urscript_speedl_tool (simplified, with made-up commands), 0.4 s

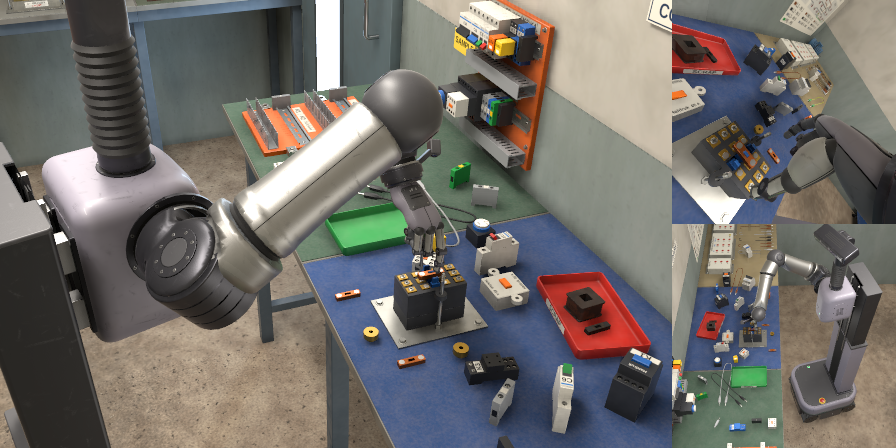R 135 652 898, 2 100 3, 43 2 -90, 50, tips 13 -5 104, 12 79 103, 6 36 63, -8 34 56. Base. Camera 792, 0 55 83, 100 0 0

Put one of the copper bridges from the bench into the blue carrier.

speedl(in_tool([-0.060, 0.071, 0.082, -0.10, -0.38, -1.25]), a=5)
rq_move(152)
set_thumb([0.000, 0.021, -0.016])
set_index([0.002, -0.015, -0.011])
set_middle([0.000, 0.000, -0.002])
set_ring([0.000, 0.000, 0.000])
set_base([0.000, 0.000, 0.000])
